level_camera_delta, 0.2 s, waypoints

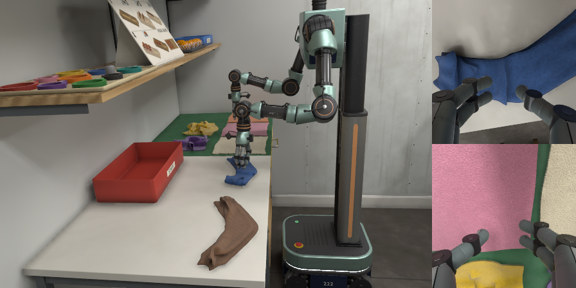R 87 523 2014, 0 100 0, -16 0 -99, 40, tips 0 -29 146, 12 28 147, -12 28 147. L 77 577 1400, -5 100 -7, 48 8 87, 30, tips 0 24 146, 12 -23 146, -12 -23 146. Base. Camera 630, -2 32 95, 100 7 0

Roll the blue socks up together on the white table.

R500500500500500500499t500500500i500500500m500499500 L492489482507498496503t500502500i500498500m500498500 B500500500
